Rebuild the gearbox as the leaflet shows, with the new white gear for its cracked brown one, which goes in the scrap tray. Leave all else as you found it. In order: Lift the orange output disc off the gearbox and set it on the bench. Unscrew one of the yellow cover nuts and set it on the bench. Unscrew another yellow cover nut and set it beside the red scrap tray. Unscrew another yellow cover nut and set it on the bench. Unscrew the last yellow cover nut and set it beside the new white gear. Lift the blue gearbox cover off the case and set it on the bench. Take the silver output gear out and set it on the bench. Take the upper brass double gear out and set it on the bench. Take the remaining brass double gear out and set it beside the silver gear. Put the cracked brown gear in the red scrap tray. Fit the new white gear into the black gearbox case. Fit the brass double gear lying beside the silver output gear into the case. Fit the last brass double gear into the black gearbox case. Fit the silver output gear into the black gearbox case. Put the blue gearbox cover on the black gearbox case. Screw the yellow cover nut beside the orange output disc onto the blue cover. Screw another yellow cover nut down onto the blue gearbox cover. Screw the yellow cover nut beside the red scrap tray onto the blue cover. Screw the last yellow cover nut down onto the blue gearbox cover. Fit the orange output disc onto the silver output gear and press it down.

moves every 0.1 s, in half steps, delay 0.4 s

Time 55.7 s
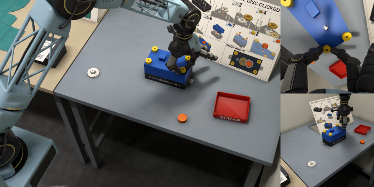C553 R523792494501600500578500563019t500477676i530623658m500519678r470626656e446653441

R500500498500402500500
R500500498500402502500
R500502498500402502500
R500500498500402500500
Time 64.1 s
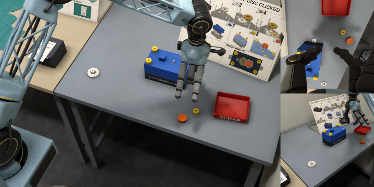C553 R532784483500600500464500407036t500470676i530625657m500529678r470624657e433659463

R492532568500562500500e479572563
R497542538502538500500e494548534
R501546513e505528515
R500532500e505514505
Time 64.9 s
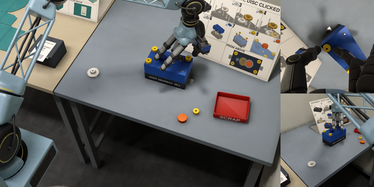C553 R529792509500600500408500461036t500470676i530625657m500529678r470624657e423682488

Rt500507500i500501499m500496501r500502498
Rm500493498
Rm500493498
Rt500506500m500493498
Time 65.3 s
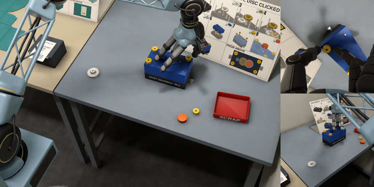C553 R529792509500600500408500461036t500470676i530625657m500529678r470624657e423682488

Rt500507500m500493498
Rt500507500m500493498
R500500500t500508499m500493498
Rt500510497
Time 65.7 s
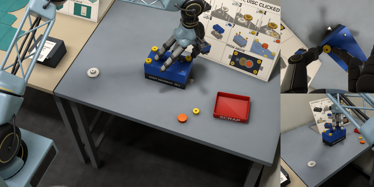C553 R529792509500600500408500461023t500475676i530626656m500522676r470626656e423682488

Rt500511496
R498500500m500493497
Rt500511495
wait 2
R498500500500462500500
R499500498500424500500
R499498498500408500500
R499500498500408500500
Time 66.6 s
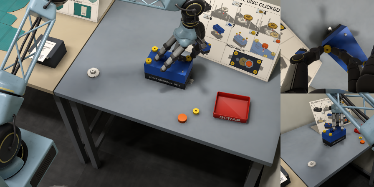C553 R529792510500600500408500461019t500479676i530626656m500521676r470626655e423682488

R499500498500408500500
R499500496500408500500
R501498496500408500500
R501498496500408500500
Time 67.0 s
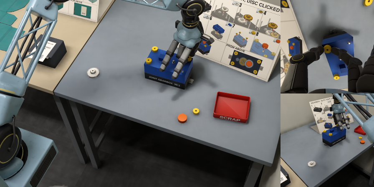C553 R529792510500600500447500415019t500479676i530626656m500521676r470626655e426677483

R501500496500408500500
R501500496500408500500
R503498497500408500500e518486477
R503498497500406500500
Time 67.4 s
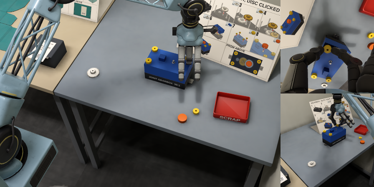C553 R529792510500600500512500401019t500479676i530626656m500521676r470626655e431672477

R502500499500404500500
R505500497500404500500
R505500497500406498500
R504500499500406498500
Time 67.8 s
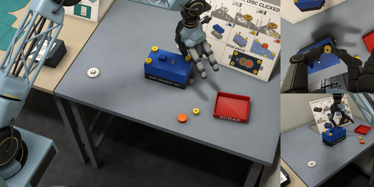C553 R529792510500600500572500431019t500479676i530626656m500521676r470626655e434669472

R504500499500404500500
R504500499500404500500
R504498499500404500500
R504500501500404500500
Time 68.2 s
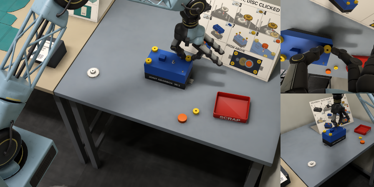C553 R529792510500600500600500494019t500479676i530626656m500521676r470626655e439666465

R504500501500404500500
R504500501502404500500
R501500502502406500500
R501500502500406500500
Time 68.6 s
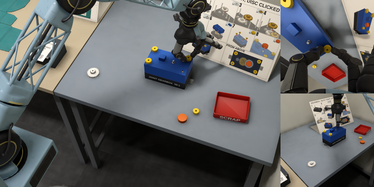C553 R529792510500600499579500561019t500479676i530626656m500521676r470626655e444664458

R501500502500404500500
R501500502500404500500
R501500502502404500500
R500500502500404500500
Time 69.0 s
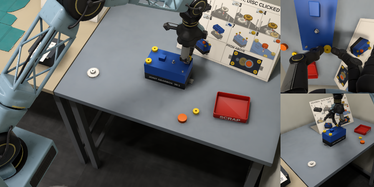C553 R529792510500600500521500598019t500479676i530626656m500521676r470626655e449663452

R500500502500404500500
R500500502500404500500
R498500500500404502500
R498500500500404502500
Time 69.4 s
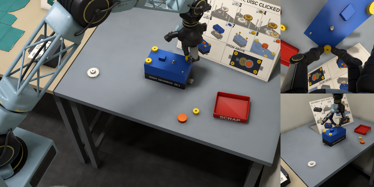C553 R529792510500600500452500588019t500479676i530626656m500521676r470626655e454663445

R498502500502406500500
R498502500502406500500
R498500500500406500500
R498502500500406500500
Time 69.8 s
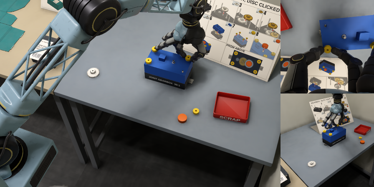C553 R529792510500600499406500535019t500479676i530626656m500521676r470626655e460664438

R497500497500406500500
R499500498500414502500
R499502498500448502500
R499502496500482500500
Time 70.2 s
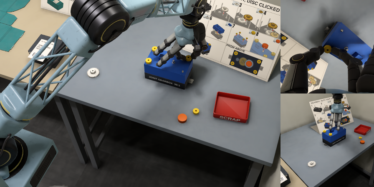C553 R529792510500600500406500466019t500479676i530626656m500521676r470626655e465666432

hold
hold
R499502496500488500500t500507497m500494498
R499502496500476500500t500502499m500498499e514510483
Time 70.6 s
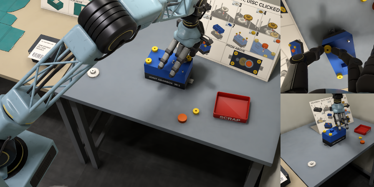C553 R529792510500600500427500431019t500479676i530626656m500521676r470626655e468668428

R499502496498476501500t500499500m500501500e525520473
R499500496500490502500e525520471
R499502498500530500500m500502500
R499500498500570500500t500500499
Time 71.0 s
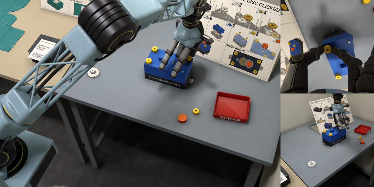C553 R529792510500600500434501425020t500478676i530626656m500521676r470626655e469668426

R498500501500590500500t500498499m500503500
R500500498500596500500m500502500
R500500498498596500500m500501500
R500498500498596500500m500498500
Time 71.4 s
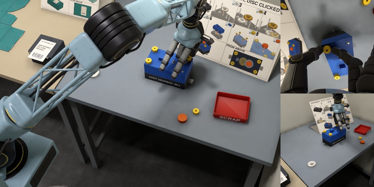C553 R529792510500600500421500438023t500476676i530626656m500523676r470626655e471669425

R500500502500596500500t500496500m500500501r500499501
R500500502500594498500i500499501m500501502e480490524
R500498500500594500500t500497501m500503502
R500498500500594500500
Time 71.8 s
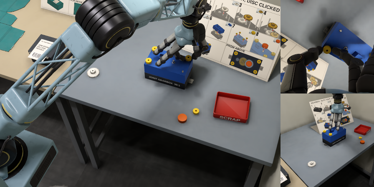C553 R529792510500600500400500496027t500475675i530626656m500524676r470626655e467667429

R501498502500594500500
R500500502500594500500m500501500
R500500500498594500500
R500500498498594500500
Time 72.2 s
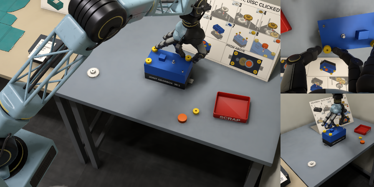C553 R529792510500600500428500569032t500471676i530625656m500526678r470625656e461664436

R500500500500594500500
R500500500500594500500
R500498500500594500500
R500498500500594500500
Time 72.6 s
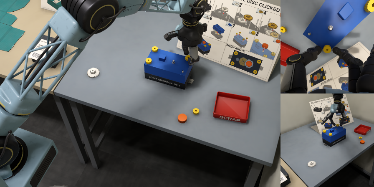C553 R529792510500600500490500599032t500471676i530625657m500527678r470625656e456663443

R500500498500594500500
R500500500500594500500
R500500500498594500500
R500500500498594500500
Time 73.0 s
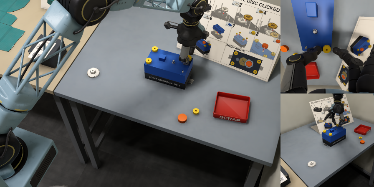C553 R529792510500600500550500587033t500471676i530625657m500527678r470625656e452663448

R500500500500594498500
R500500498500594498500
R499500498500594500500
R498500500500592500500
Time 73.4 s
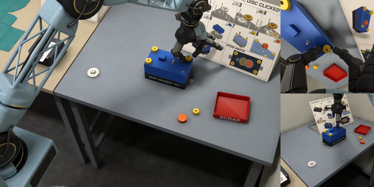C553 R530792510499600500594501533033t500471676i530625657m500527678r470625656e447663455

R500500500500592500500
R500498500500594500500
R500500500500594500500
R498500501498594500500
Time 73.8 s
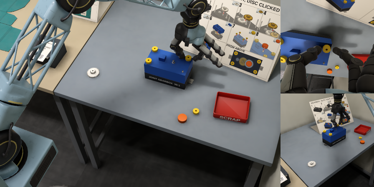C553 R529792509500600500590500456033t500471676i530625657m500527678r470625656e441665463

R498500500498594500500
R500500500500594500500
R500500500500592500500
R500502502500590500500
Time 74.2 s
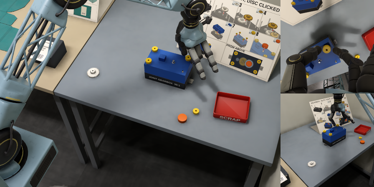C553 R529792509500600500540500408033t500471676i530625657m500527678r470625656e436668469

R498502501500590500500
R498500500500590500500
R500500500500590500500
R500500500498590500500
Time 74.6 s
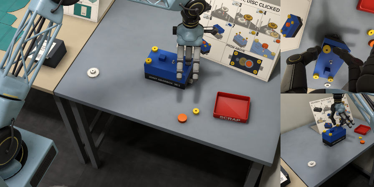C553 R529792510500600500472500404033t500471676i530625657m500527678r470625656e431671475

R500500500498578500500
R500500500500544500500
R500500500500514500500
hold
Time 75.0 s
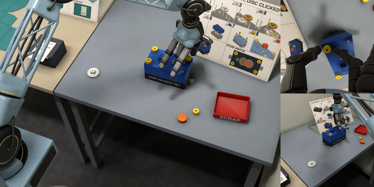C553 R529792509500600500423500436033t500471676i530625657m500527678r470625656e428674480

hold
Rt500507500i500501499m500497501r500501499
Rm500493498
Rt500507500m500493498
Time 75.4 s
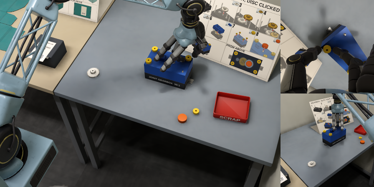C553 R529792509500600500408500461033t500471676i530625657m500527678r470625656e426677483

Rm500493498
Rt500507499m500493497
Rt500508499
Rt500509498
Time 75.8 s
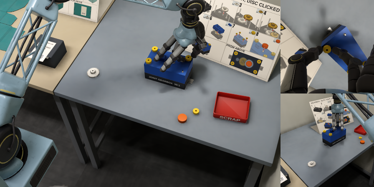C553 R529792509500600500408500461023t500476676i530626656m500522677r470626656e426677483

Rt500510497
Rt500511496m500493498
Rt500512495
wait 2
R496500499500462502500
R496500499500424502500
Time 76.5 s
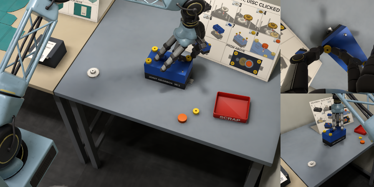C553 R529792510500600500408500461020t500479676i530626656m500521676r470626655e426677483

R499498498502410500500
R499498498500408500500e514478477
R499500498500408500500
R499500498500408500500
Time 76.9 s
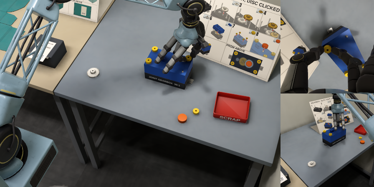C553 R529792510500600500422500438020t500479676i530626656m500522677r470626655e428675481

R499498496500408500500
R499500496500408500500
R501500496500406500500
R501498496500404500500
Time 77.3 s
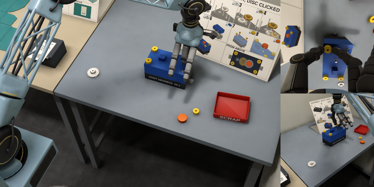C553 R529792510500600500478500402020t500479676i530626656m500522677r470626655e432671475

R503500497500404500500
R503500497500404500500
R503500497500406500500
R505500497500406500500
